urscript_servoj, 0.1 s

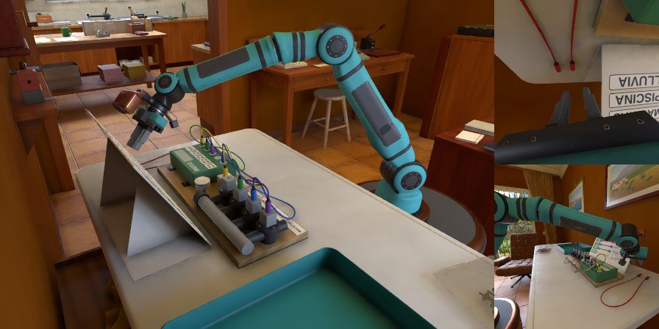R joints 12 30 79 45 43 -73, 1054 -98 102, 62 36 -69, -55 83 -6, 24. Camera 980 999 558, -24 -86 -46, -96 27 -1
servoj([0.2064, 0.5193, 1.3723, 0.7808, 0.7547, -1.2687])
rq_move(199)

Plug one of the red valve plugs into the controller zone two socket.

servoj([0.2056, 0.5519, 1.3907, 0.8586, 0.7096, -1.2624])
